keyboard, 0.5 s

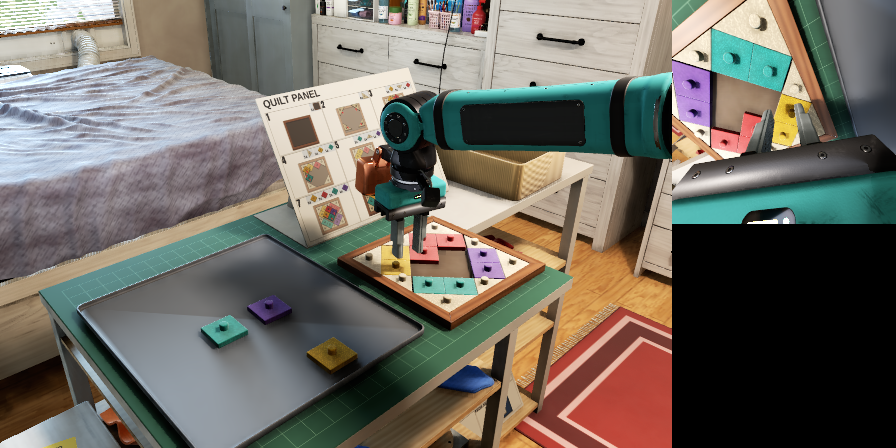R 119 488 873, 0 100 1, -89 1 -45, 30. Camera 1411, 0 45 89, 100 1 0

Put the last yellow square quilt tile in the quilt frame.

> a75 f1 s124
